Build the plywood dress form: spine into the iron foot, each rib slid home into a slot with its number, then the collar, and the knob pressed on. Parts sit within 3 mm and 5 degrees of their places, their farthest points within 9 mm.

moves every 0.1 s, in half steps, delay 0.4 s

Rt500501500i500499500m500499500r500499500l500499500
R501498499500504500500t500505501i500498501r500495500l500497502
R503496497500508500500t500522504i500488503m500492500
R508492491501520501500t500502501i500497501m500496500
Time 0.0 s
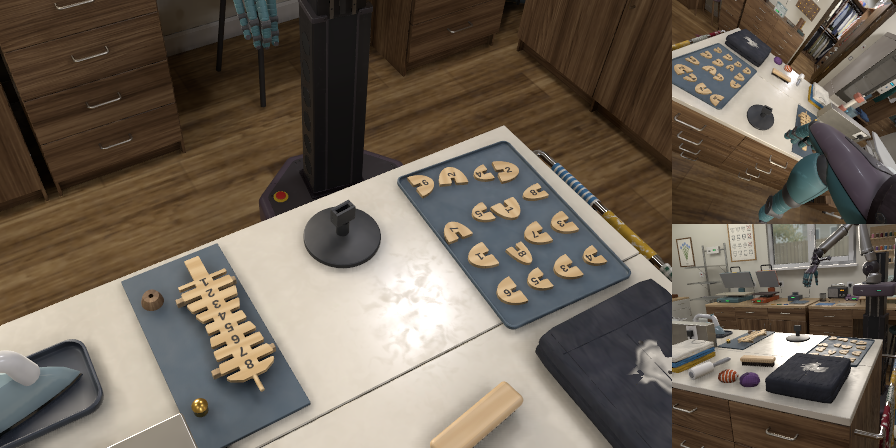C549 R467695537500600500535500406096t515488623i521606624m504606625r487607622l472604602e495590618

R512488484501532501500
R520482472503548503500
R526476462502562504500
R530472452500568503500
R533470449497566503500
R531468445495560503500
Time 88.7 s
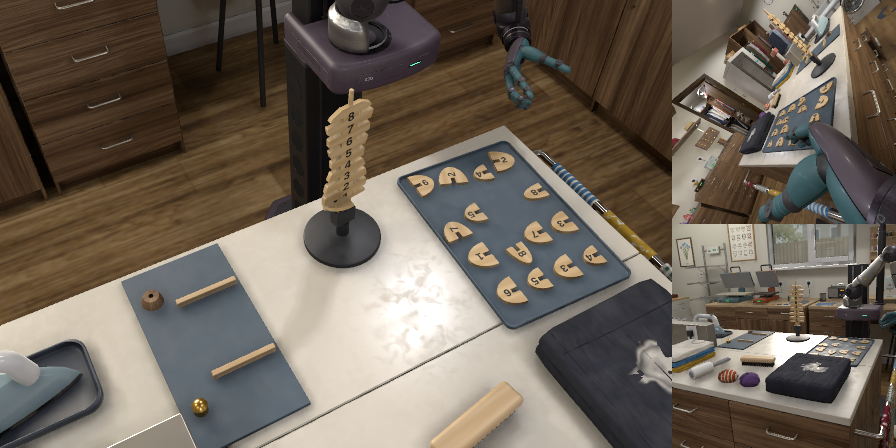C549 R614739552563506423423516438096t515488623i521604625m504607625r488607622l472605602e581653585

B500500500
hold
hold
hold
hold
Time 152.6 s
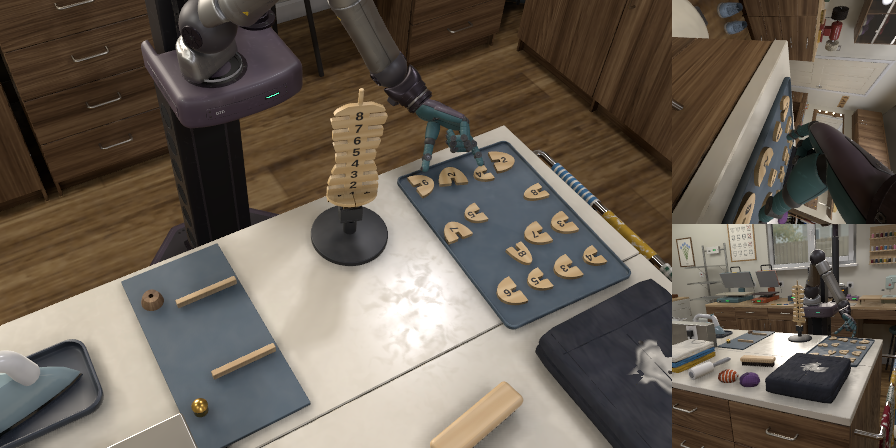C549 R562761513512559420599500515072t515487623i516606623m506544575r490540566l479539560e493650526

Rt500513500i500488500
Rt500513500i500488500
Rt500511500i500488500
Rt500510500i500487500
Rt500509500i500494500
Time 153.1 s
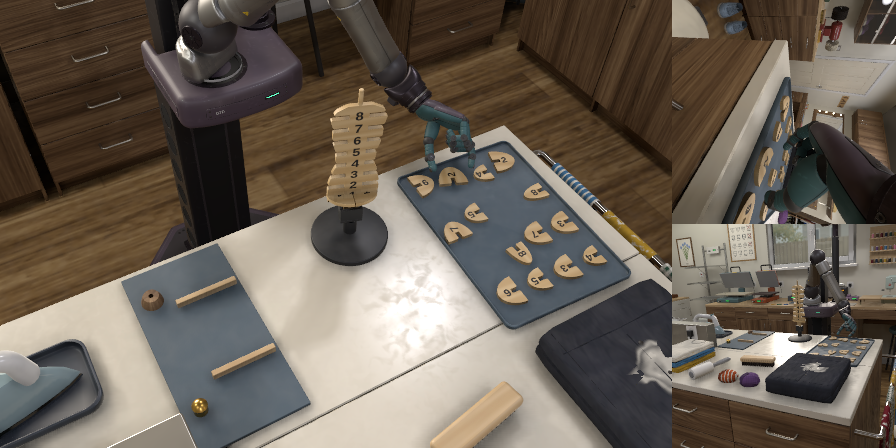C549 R562761513512559420599500515045t515505624i515585625m506544575r490540566l479539560e493650526

Rt500509500i500494500
Rt500504500i500497499
Rt501510498i502485496m500500498r500500498l500501499
Rt500504500i500499500m500500499r500500499l500501500
Ri500502501
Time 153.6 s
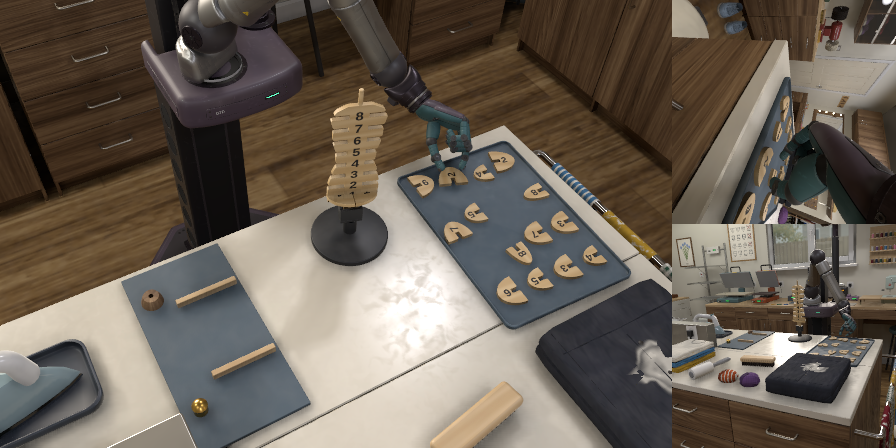C549 R562761513512559420599500515016t515523624i515566626m506543575r490540566l479539560e493650526

Rt501512497i502491497m500500499r500500499l500500499
Rt500501500i500502500m500500501r500500501l500499500
Ri499505501
Rt499494502
hold
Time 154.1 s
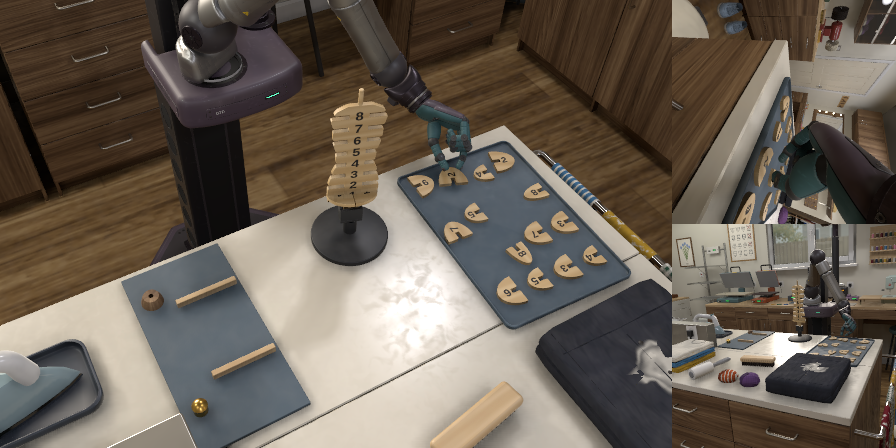C549 R562761513512559420599500515006t515531624i516560625m506543573r490540565l478540560e493650526

hold
R497506500
R497512500
R497522500500502500500
R499526499
R501522493
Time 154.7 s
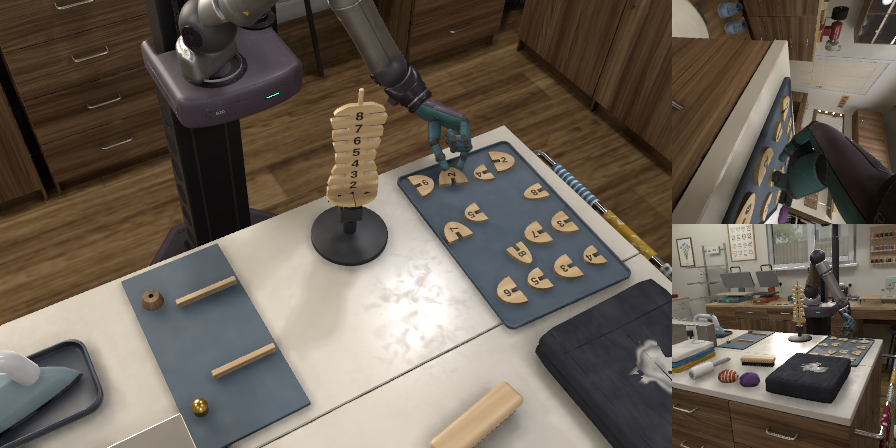C549 R562761513512559420599500515007t515531625i516562625m506544574r490540566l478539560e493650526

R503514484
R506506476
R507504471
R508502467
R508502467
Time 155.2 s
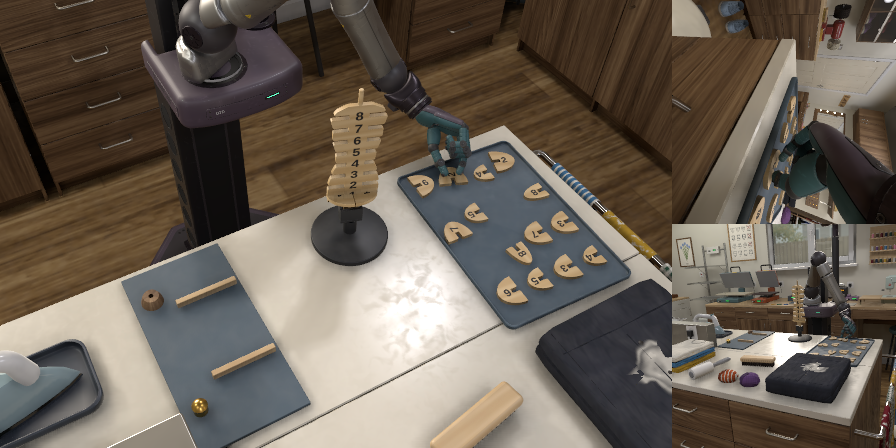C549 R562765512511559420599500514007t515531625i516562625m506544574r490540566l478539560e495653525

R509502465
R508500467t501501500i500502501
R507492471
R503482479
R502472489
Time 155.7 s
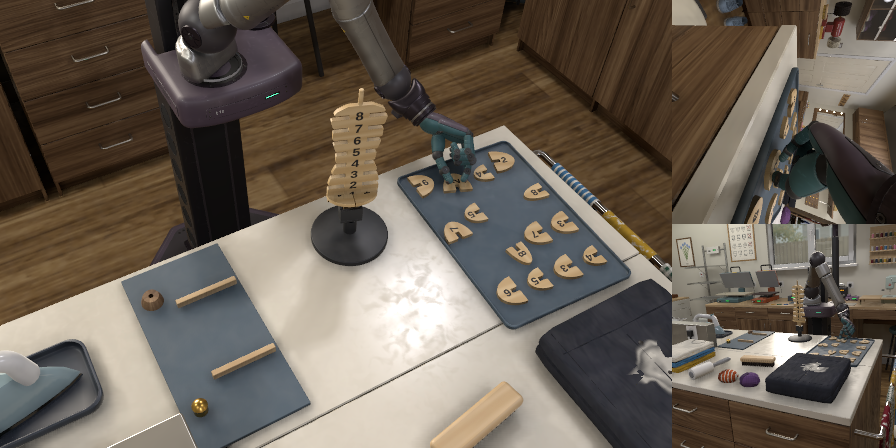C549 R564766507511558420599500514007t514531625i515561625m506544574r490540566l478539560e495654523

R500468494t500499500
R497476500i500499500
hold
hold
hold
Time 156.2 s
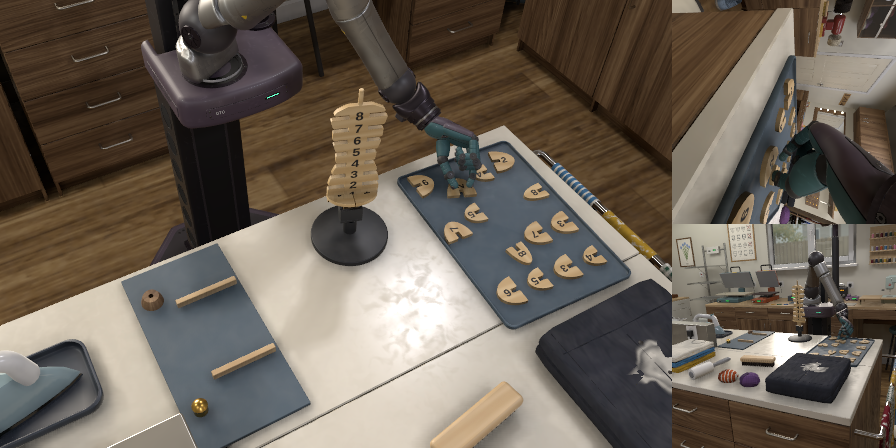C549 R565764502511559420599500514007t515532625i516563626m506544574r490540566l478539560e493653522

hold
R497492497t500490500i499511500
R496490496t500478500i499522500
R495492493t500476499i500525499
R495500493t500483499i500516499
R497508495
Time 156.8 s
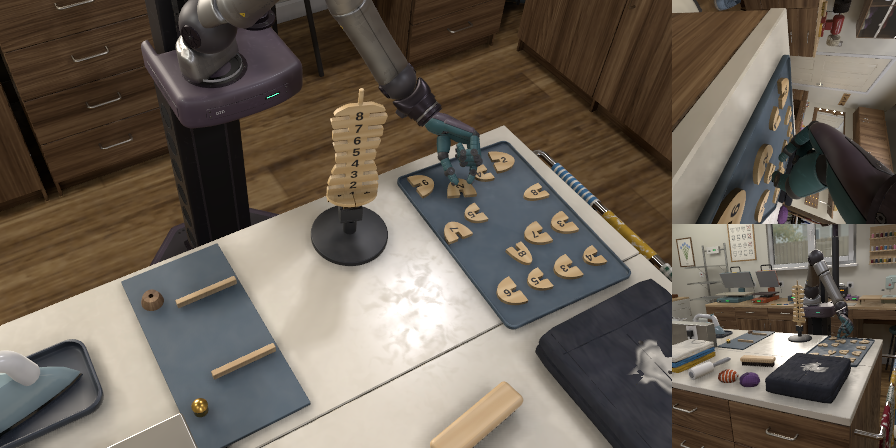C549 R565761502511559420599500514007t515531625i516562626m506544574r490540566l478539560e492651523

R498514496t500497500
hold
hold
R499500501
hold
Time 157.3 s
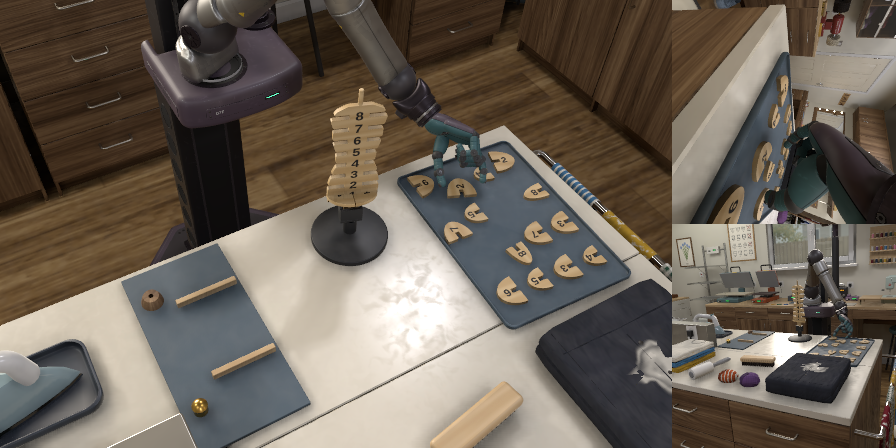C549 R565761501511559420599500514047t515505624i515589625m506544574r490540566l478539560e491651522

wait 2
R497504500e502508491
R497510500
R500522500501502499500
R500530500501504499500
R500530500500506500500
R500524500
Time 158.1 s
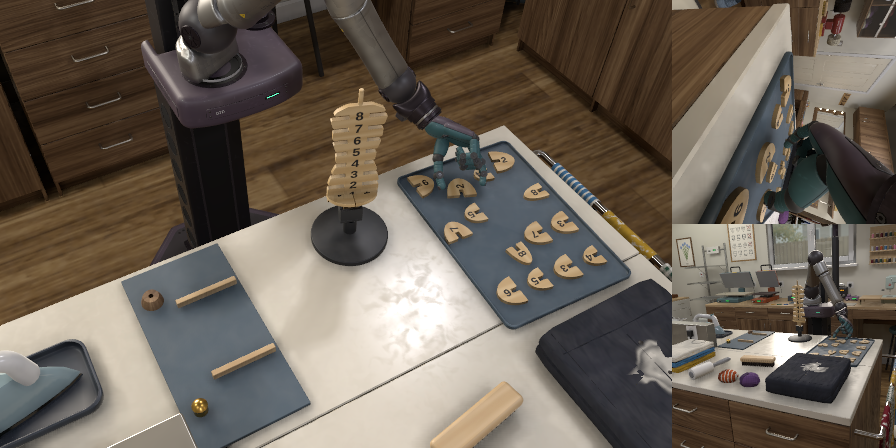C549 R565763501511559420599500514047t515504624i515589625m506544574r490540566l478539560e492652522

R497516500
hold
R497504500
Rt502506500i501495500
Rt502506500
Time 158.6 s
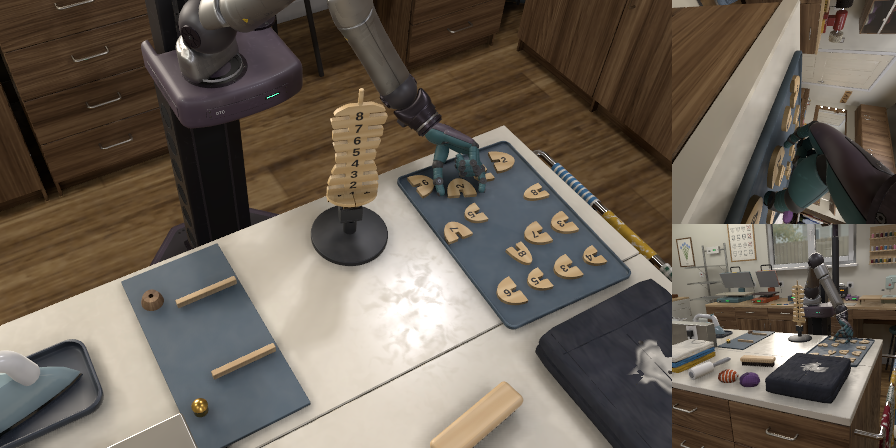C549 R566768501509559420599500511047t515504624i515589625m506544574r490540566l478539560e495656520

Ri501494500
Rt502506500i501494500
Ri501494500
Rt502505500i501494500
Rt502504501i501494501
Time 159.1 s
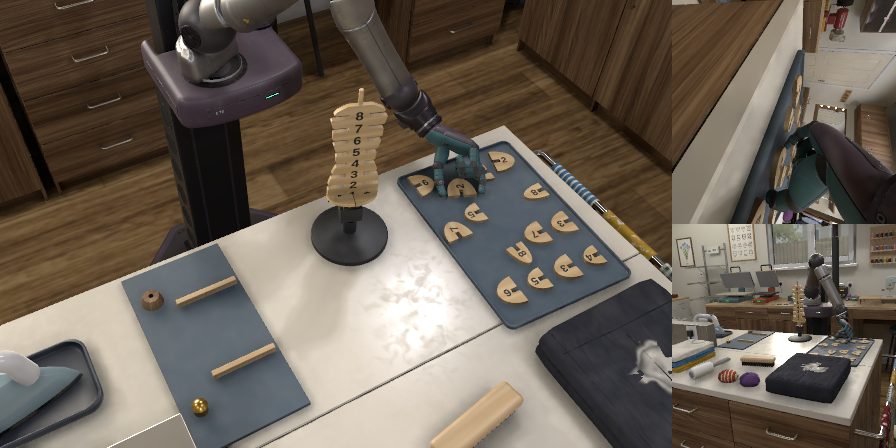C549 R566768501509558419599500511043t513507624i514587625m506544574r490540566l478539560e496657520

Ri501494501
Rt502501500i501497500
Rt502506500i502493500m500500498r500500499l501501499
Rt502510499i502489499m500500497r500500497l501501497
Rt503512499i503487499m500500497
Ri502487499m500500497r500500497l501500497
Rt502511499i502486499m500500497r500500497
Rm500500497r500500497l500500498
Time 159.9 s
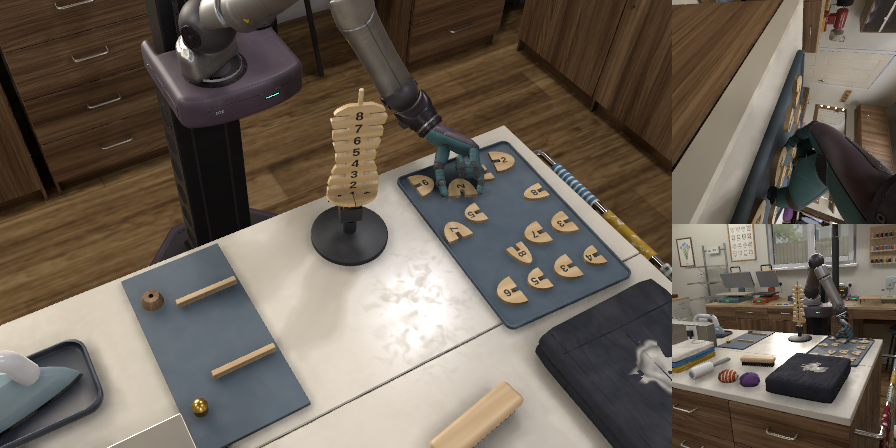C549 R566768501509558419599500511037t513511624i514583625m506544574r490540566l478539560e496657520

Rm500500497r500500497l500500498
hold
Rm500500497r500501497l500501498
hold
R496502502m500500497l500501498
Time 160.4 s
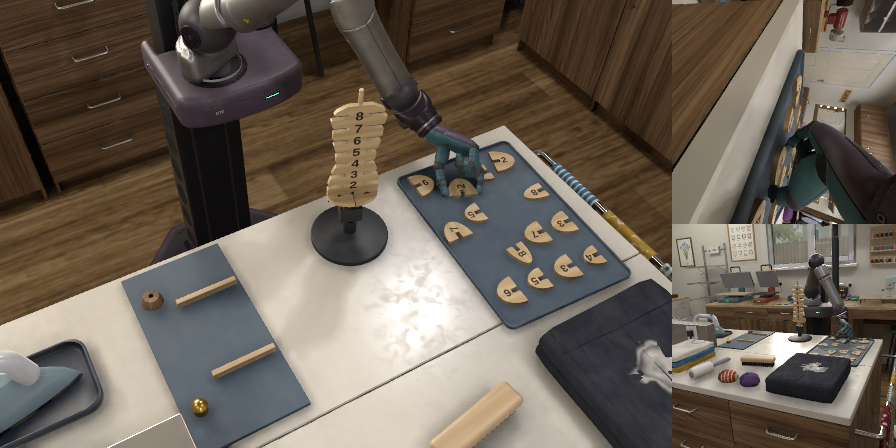C549 R566768501509558419599500511035t513513624i514582625m506544569r490540561l479540555e496657520

R496492502m500501498r499501499
R494482500
R489468498499494499500
R480456495498488496500t501512499m500501499r500501499l500501499
R457452488494474492500
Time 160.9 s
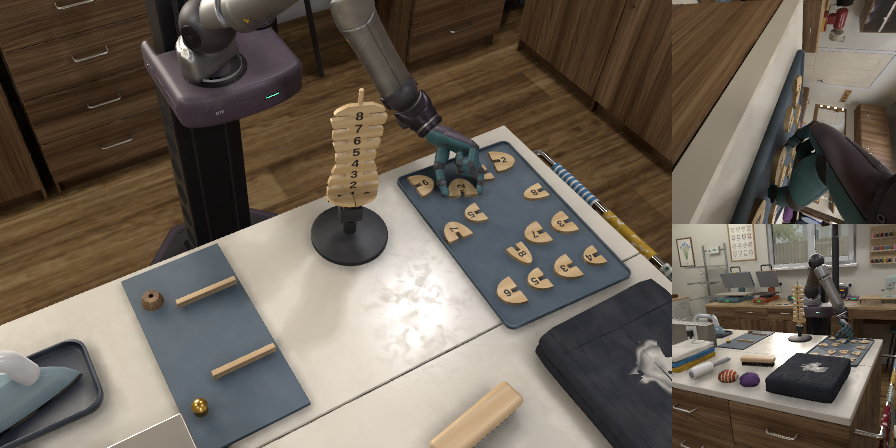C549 R566768501509558419599500511035t513513624i514582625m506544565r491541557l479541552e496657520

R432454482491460489500e423460457
R403458483488446486500e402464436
R380458487486436482500
R362460495488432481500
R353462502492432479500
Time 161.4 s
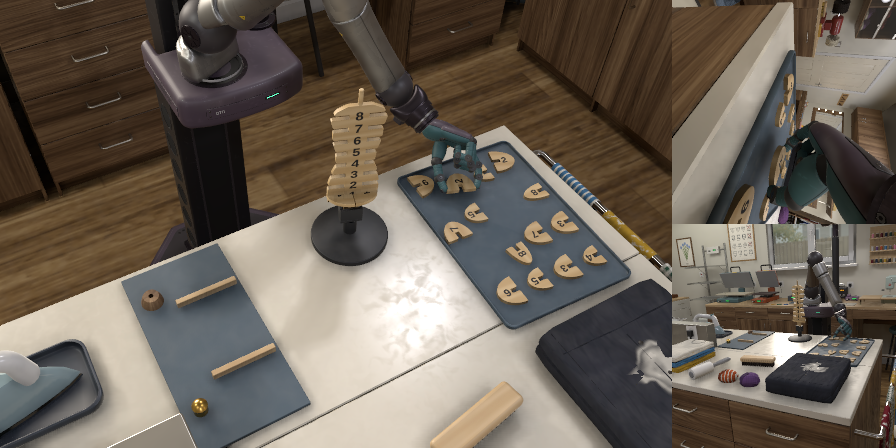C549 R564763500514557419599499516036t514512624i515581625m506545563r490542556l478542551e491652520

R345464508495434482500
R339464509498436485500
R333462509498436487500e371470491
R329462505500436492500e386466513
R327460495501434496500
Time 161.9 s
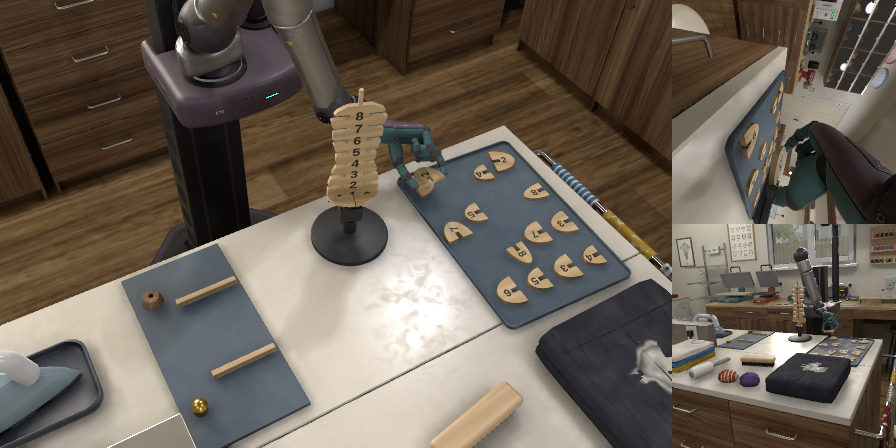C549 R544754497550547427585492553036t514512624i515581625m506545562r490542556l478542551e470646508

R326456478503432503500
R329454457502428510500
R343452429498422517500
R366452404496420523500
R400452378491420525500
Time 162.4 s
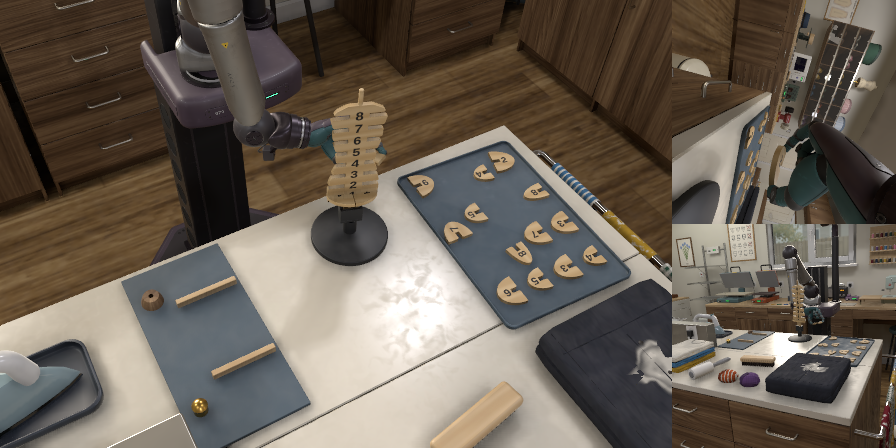C549 R515746499579540454555487583036t514512624i515581625m506545562r490542556l478542551e445640506

R433452365489422525500
R474458367487430521500
R505464384488442516500
R528476418491460510500
R533484451495476506500
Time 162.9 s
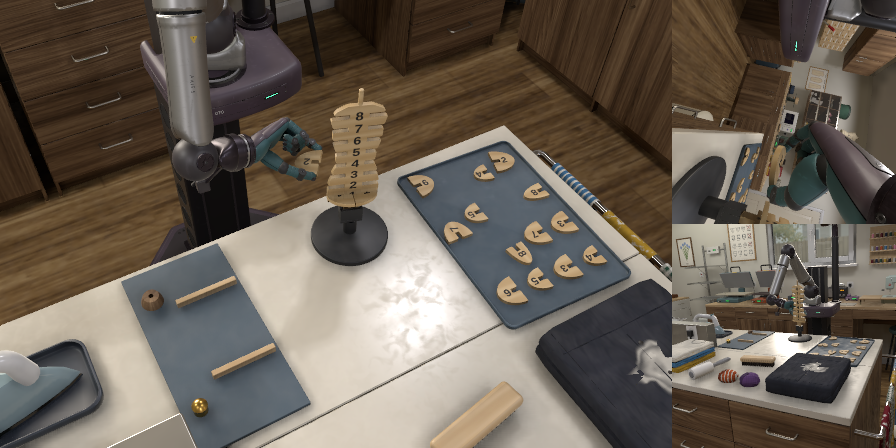C549 R488738488588547496510491599036t514512624i515581625m506545562r490542556l478542551e438638508

R527492479
R515494492497494500500
hold
hold
hold
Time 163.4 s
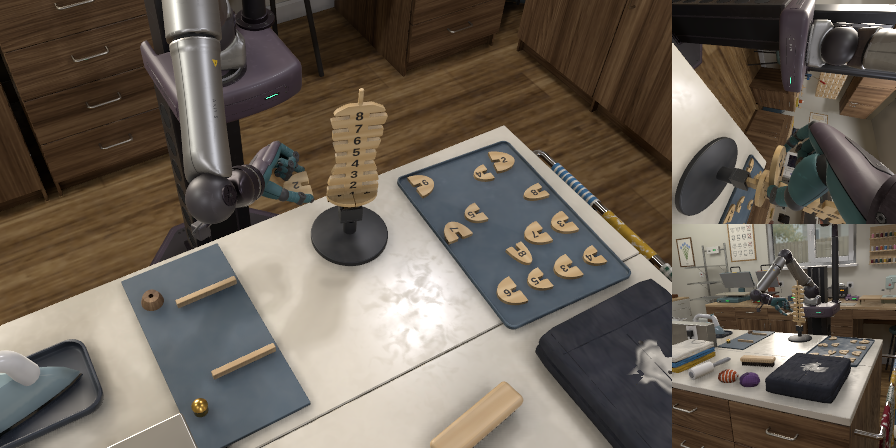C549 R486732469579557523475496597036t514512624i515581625m506545562r490542556l478542551e444646498

hold
hold
R499500501
R500500503
hold
R500500503
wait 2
R507500504500502500500
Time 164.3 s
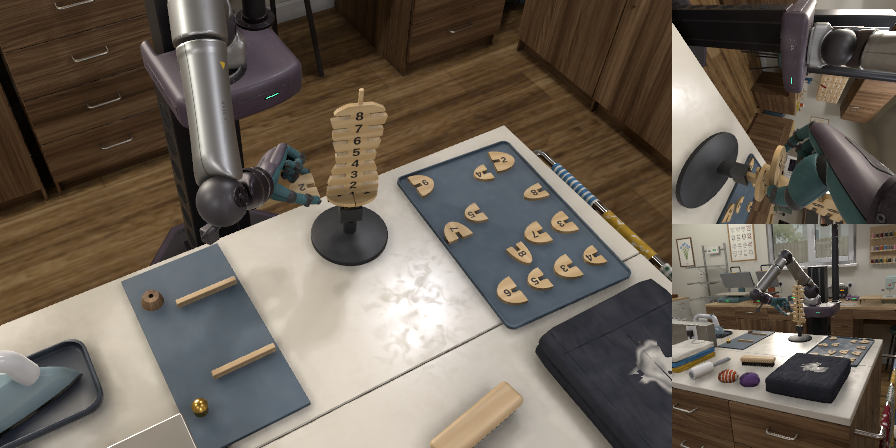C549 R489732468578557524472497596036t514512624i515581625m506545562r490542556l478542551e445647497

R516500506
R525500509499502501500
R527500508499502501500
R526500507
R522500506
R514498505
hold
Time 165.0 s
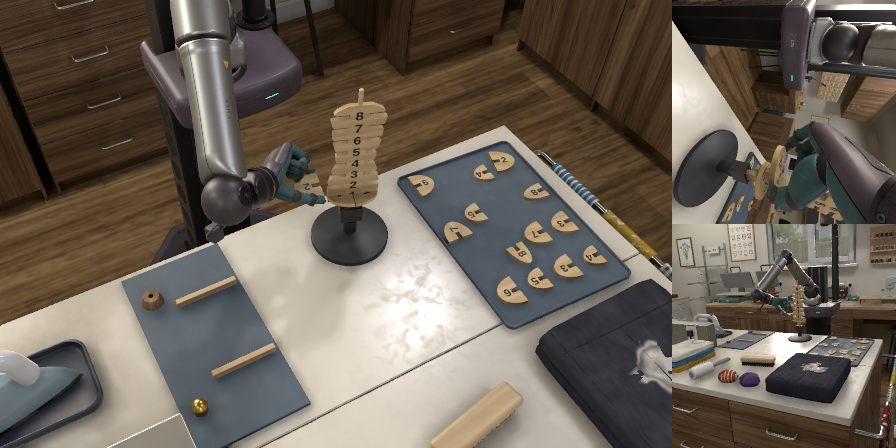C549 R491732468578557524473497596036t514512624i515581625m506545562r490542556l478542551e446647498

hold
R501500501500500500500t499512499r500501500
R501500501
hold
hold
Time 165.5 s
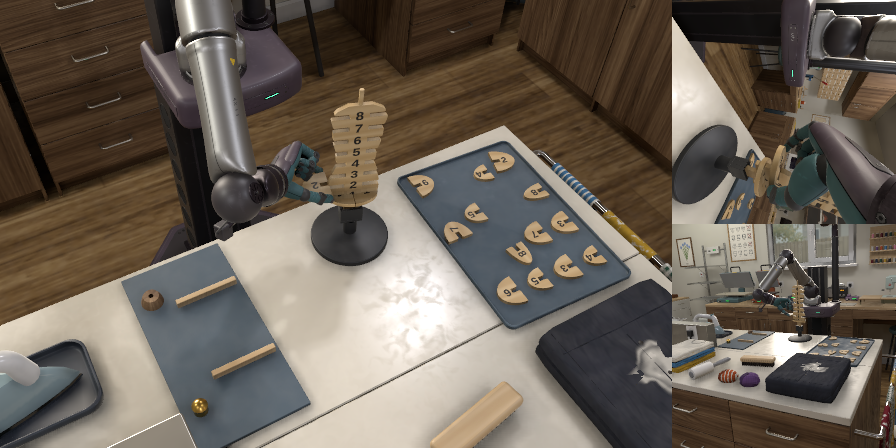C549 R494732469578558523474497596036t514512624i515581625m506545562r490542556l478542551e447646498

hold
R500498503t500509499i501491499
Rt500503500i500497500
Rt500499500i500501500
Rt500497500i500503500
Rt500495500i500505500
Rt500492500i500508500m500499505r500499502l500498504
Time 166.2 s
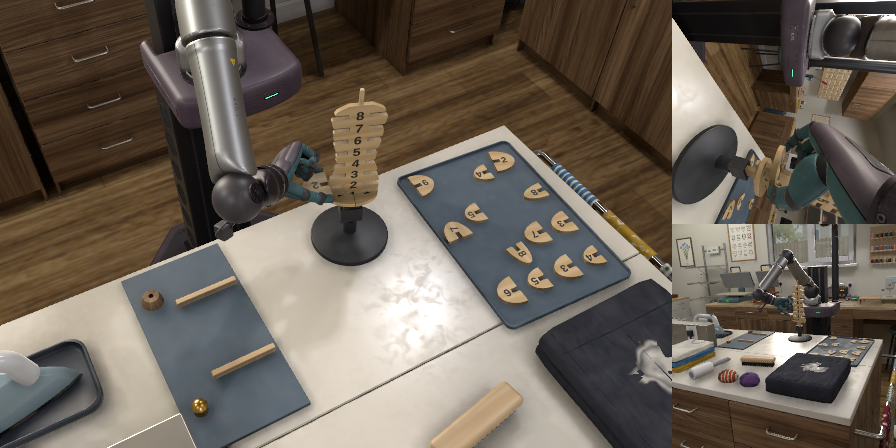C549 R494732469578558523474497596037t514512624i515581625m506545562r490543556l478542551e447647498

Rt501495500i500506500m500499506r500498506l500499503
Ri500503500m500500506r500499504l501498506
Rm500500506l501499503
Rm500499505r500500502l500500503
Rt500494500i500506500m500499504l500500502
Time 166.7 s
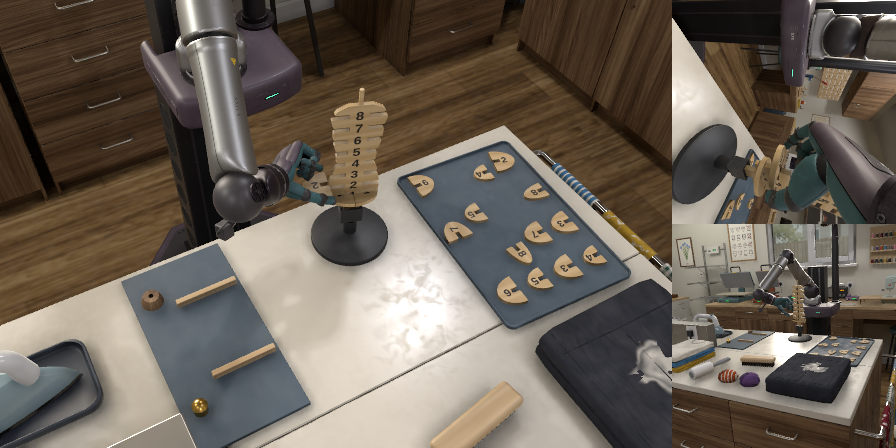C549 R495732469578558523474497596047t514504624i515589626m506545565r490542558l478541553e447646498

R487498499t500484499i500515498r500500502l501499502
R476496497r500500502l500500502
R456494492r500500502l500500501
R441492488501504501500r500500502l500500501
R440494473504512504500
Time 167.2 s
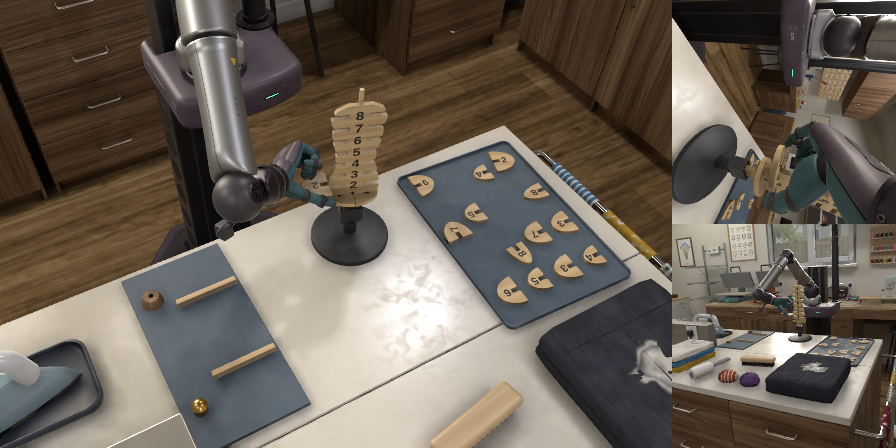C549 R495732469578558523474497596054t515500624i515594626m506544574r490541563l478539558e447646498

R448498459509524511500r500499501
R462500444515540516500
R472502435520554520500
R478500432525566523500
R480498436528572523500
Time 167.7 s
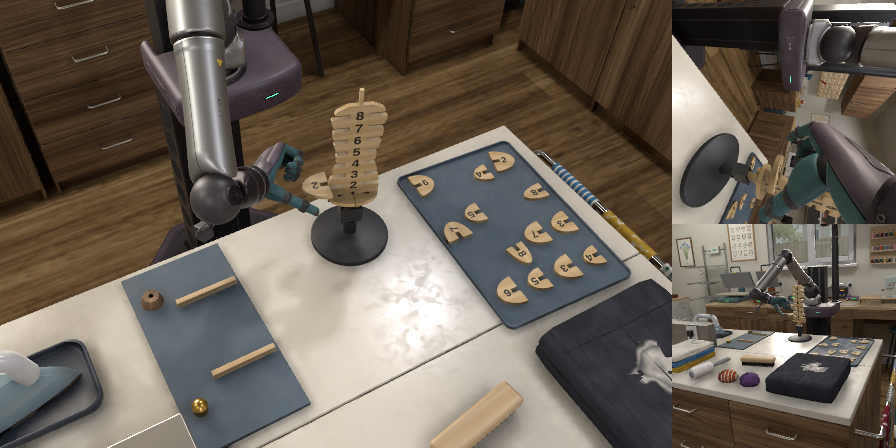C549 R486731466578558521477496597072t515488623i515605624m506544574r490541565l478539560e444646498

R483494441529576521500
R484492448531576520500
R486490455533576517500
R488490462533576514500
R487488467536576511500
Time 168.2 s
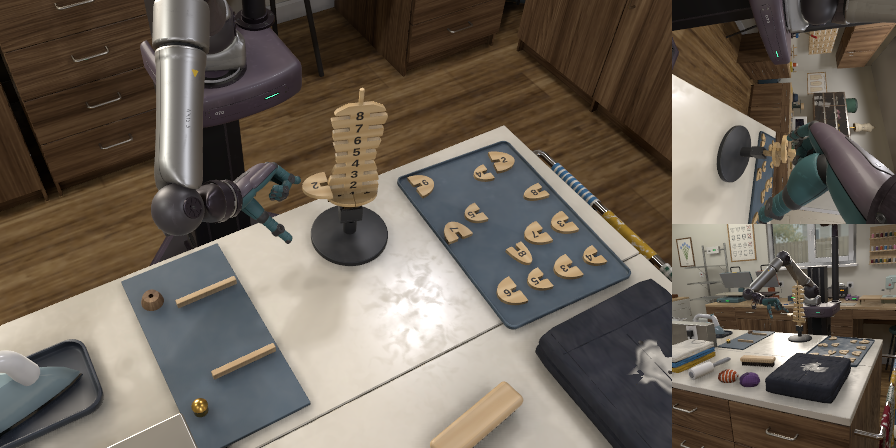C549 R481732453574567502515481597072t515488623i515605624m506544574r490540566l478539560e442648495

R487486472536578508500
R487484478536578505500
R488484484537578501500
R488484489537576498500e490462547
R487484494537576495500
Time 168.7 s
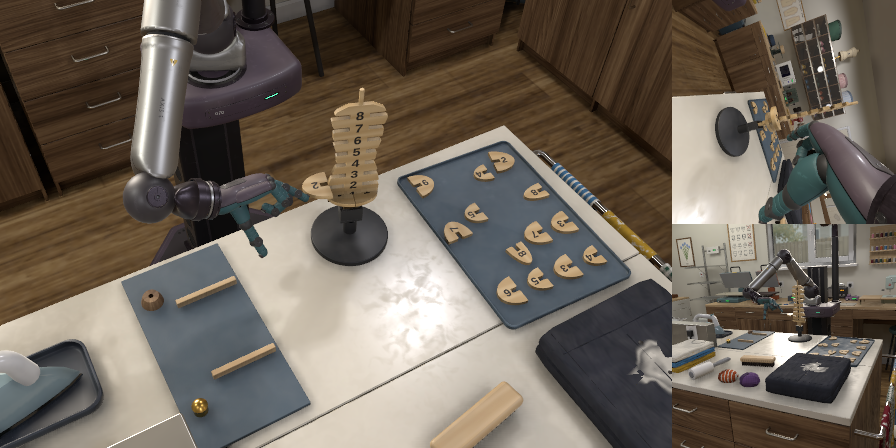C549 R478730444562577483561465571072t515488623i515605624m506544574r490540566l478539560e440645498

R489482498536576492500
R489482503536576490500
R490482508533576487500
R489482512533576484500
R488480516531576480500
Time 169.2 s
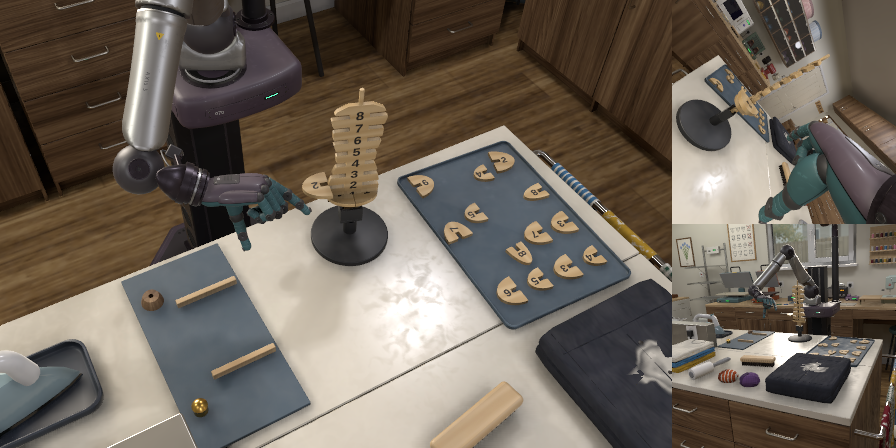C549 R475728440551582474586454522072t515488623i515605624m506544574r490540566l478539560e438639506

R487480521530576479500
R489480525530576476500
R490482529527574473500
R493482534525574469500
R492482539522574466500
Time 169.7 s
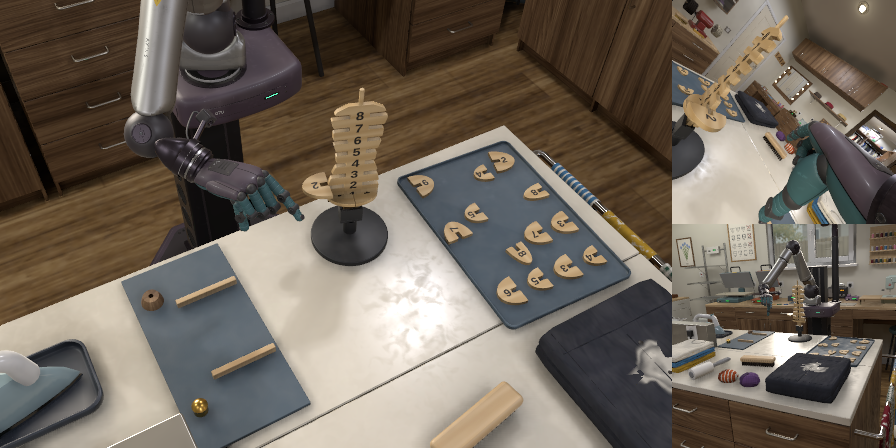C549 R474724442545584469578446468072t515488623i515605624m506544574r490540566l478539560e439631519

R494482543521574465500
R494484546518574462500
R496486550515572462500
R497488554512572460500
R499490555509570460500
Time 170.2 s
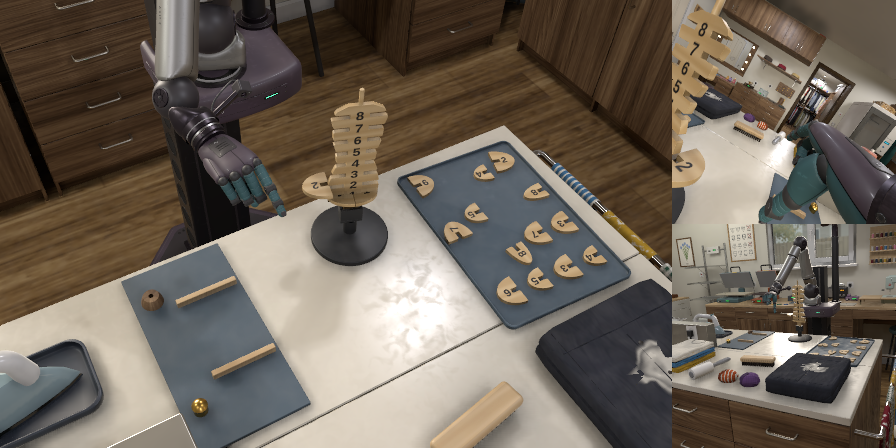C549 R472721447544581461540444428072t515488623i515605624m506544574r490540566l478539560e439625535

R500492557505568459500
R503496559502568456500
R505498563499568453500
R509502567495570452500
R514506571490570451500
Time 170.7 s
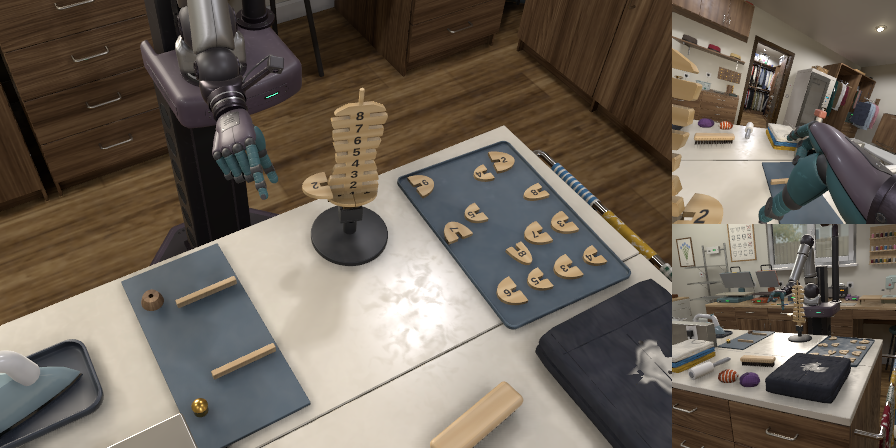C549 R473717455543573447488446416072t515488623i515605624m506544574r490540566l478539560e439622550

R521514575486568450500
R528520576482564449500
R541530577474560448500
R554538575467556444500
R574556567460546443500
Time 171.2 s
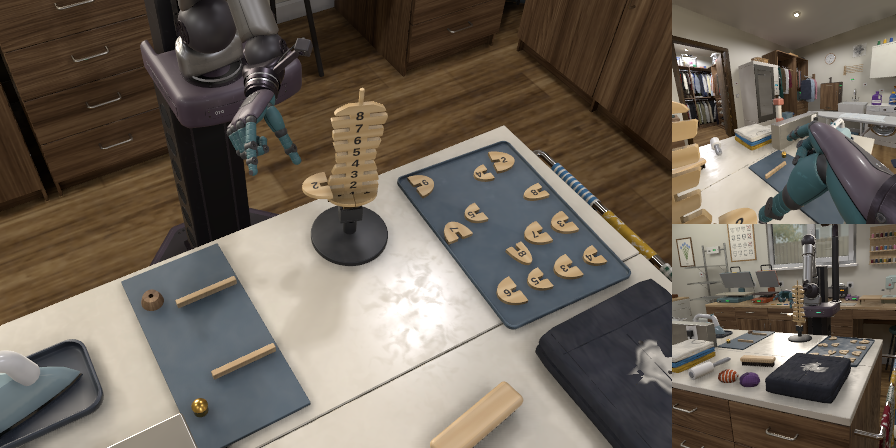C549 R475716467536558427439456434072t515488623i515605624m506544574r490540566l478539560e441622551

R591574555453536442500
R597586533453522447500e696632453
R593586511458510454500e669628482
R573570493468500466500e620602498
R550548483479496478500e574570499
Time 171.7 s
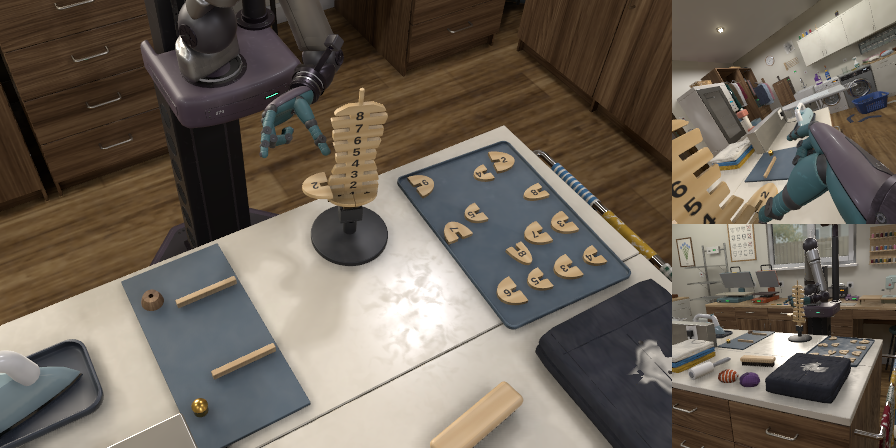C549 R484722480523533408408476469072t515488623i515605624m506544574r490540566l478539560e466630534

R529528483
R514514488494498495500
hold
hold
hold
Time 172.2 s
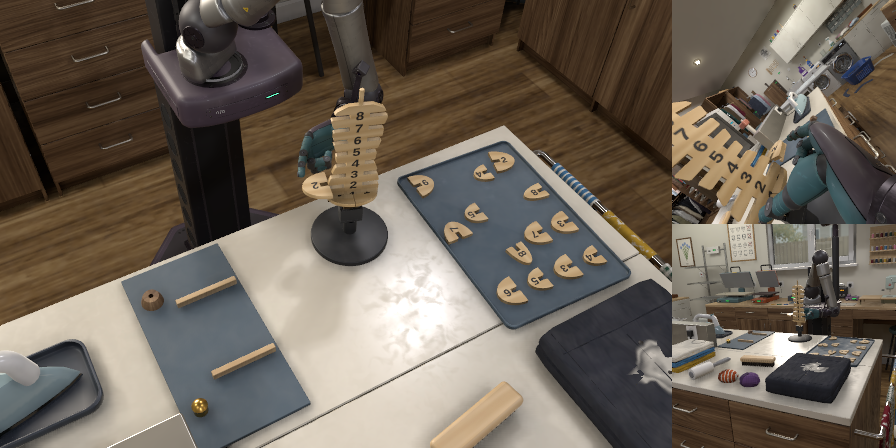C549 R500735480522505402403494478072t515488623i515605624m506544574r490540566l478539560e496652528

hold
hold
hold
R494498500
hold
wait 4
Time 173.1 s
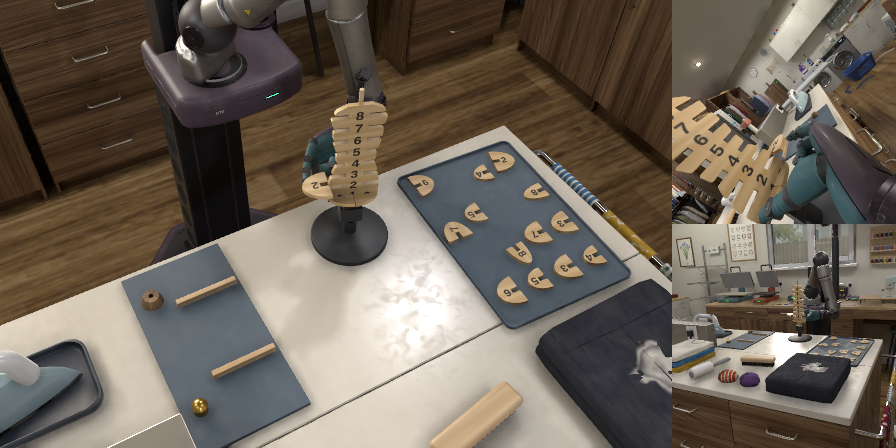C549 R501736479522503403403495478072t515488623i515605624m506544574r490540566l478539560e498655528

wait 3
Rt500499500i501502500m500500501
Rt500494498i502509497m499504513r500500506l501500501
Rt500485492i504516491m498527535r498507527l501500515
Rt502481487i505518488m498564537r495543547l497521540
Rt499483487i504515488m499577518r499575536l490560539
Rt500491491i502510491m500554499r499574510l489582506
Rt498496496m500524494r499544493l491561484
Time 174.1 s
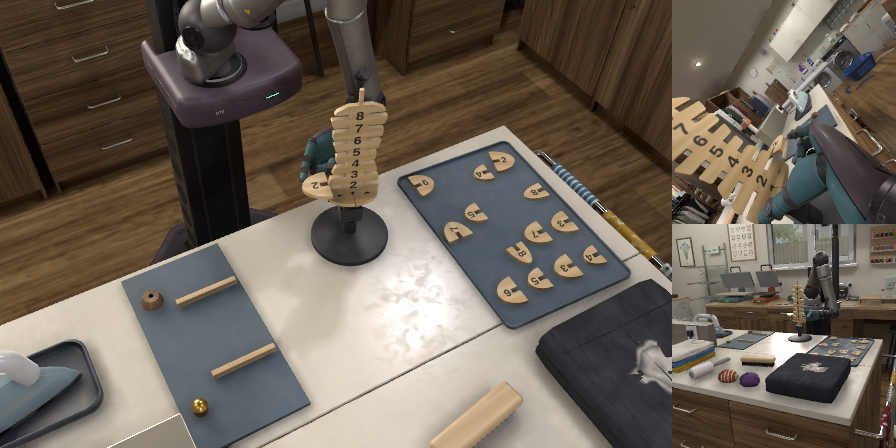C549 R501736479522503403403495478080t515484622i516611622m506545583r490540570l479539561e498654528

Rt498499498m500510495l499528481
Rt499500499r500510494l502508492
R498500496t501500500i500499501m500503499r500507496
R501500490
R503500479i500499500
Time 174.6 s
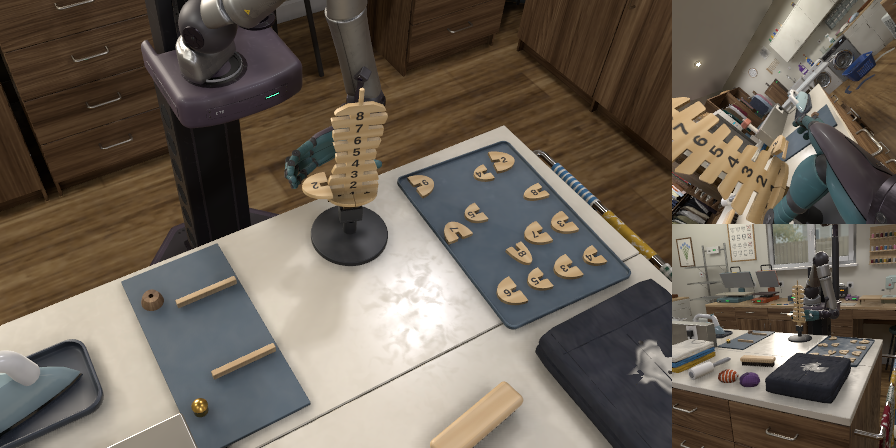C549 R501736479522503403403495478096t515464607i521630607m504625611r488621610l468617592e498654528

R505498467500498500500
R508498459
R509498454
R509500457500498503500
R506500463
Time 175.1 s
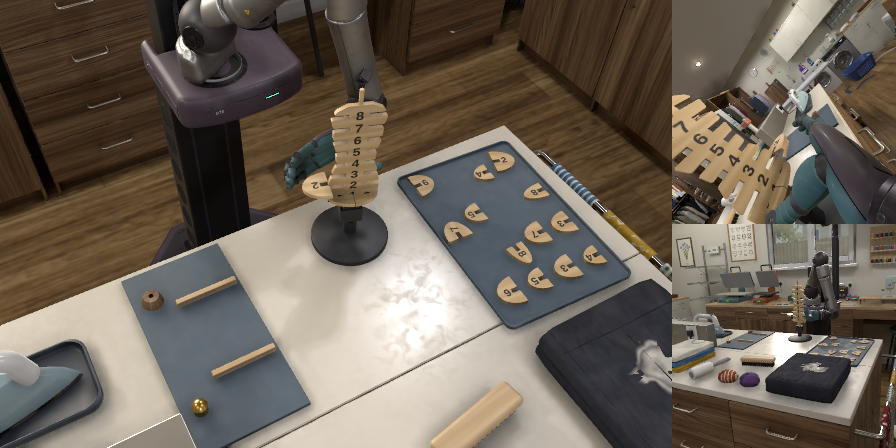C549 R501736477522503403403495478096t515464607i521629607m504631609r488631605l469625584e498655527

R503500476500498500500t500503502i500500501m500498501r500495504l501497504
R498500487501500496500t500509506i500496503m500495502
R496500496501500493500t500504503i500499501m500498501
R497498500501500496500t500505504i500497502m500498501r500497503l501497503
R497498500501498499500t500502501i501500500
